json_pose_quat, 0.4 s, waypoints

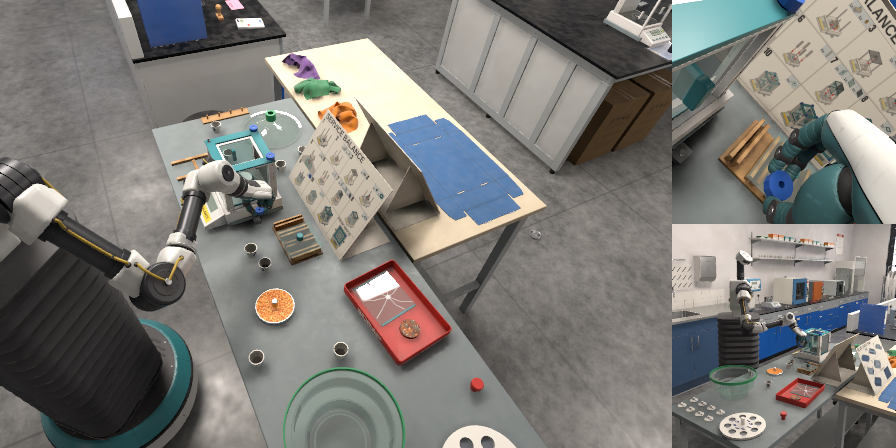R 419 -482 157, -4 -7 -100, 83 -55 1, 19, tips 15 29 124, 24 62 126, 6 63 125, -11 42 56, -22 42 51. Base. Camera -341 -912 1123, 63 16 -76, 31 -95 6
{"arm": {"position": [0.419, -0.482, 0.157], "rotation": [0.022, 0.880, 0.473, -0.035], "gripper": 0.019, "thumb": [0.015, 0.029, 0.124], "index": [0.024, 0.062, 0.126], "middle": [0.006, 0.063, 0.125], "ring": [-0.011, 0.042, 0.056], "little": [-0.022, 0.042, 0.051]}, "base": [0.000, 0.000, 0.000]}

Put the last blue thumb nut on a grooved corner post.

{"arm": {"position": [0.395, -0.403, 0.223], "rotation": [0.049, 0.825, 0.560, -0.054], "gripper": 0.004, "thumb": [0.016, 0.044, 0.120], "index": [0.023, 0.053, 0.123], "middle": [0.005, 0.055, 0.123], "ring": [-0.011, 0.043, 0.056], "little": [-0.021, 0.042, 0.051]}}
